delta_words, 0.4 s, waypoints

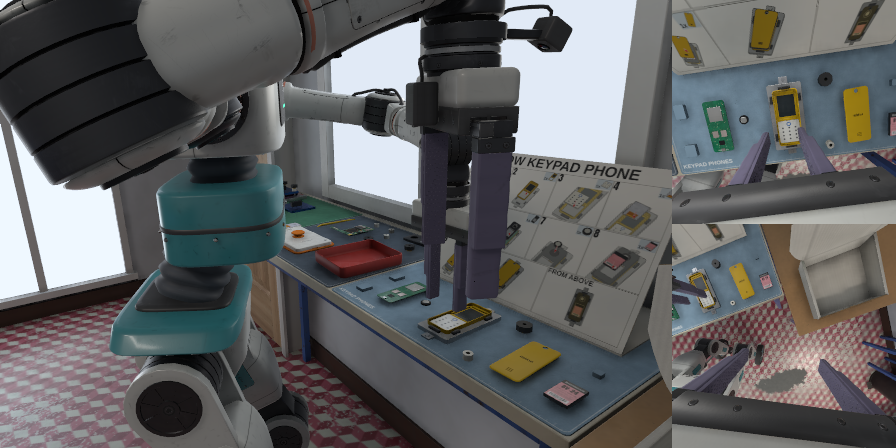R 107 154 415, 0 100 0, 8 0 -100, 128. L 178 351 732, 0 100 0, 55 0 -84, 51. Base. Camera 1187, -1 28 96, 100 3 0

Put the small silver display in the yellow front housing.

R right 0 L left 42 up 27 away 142 tipaway 0 B500500500
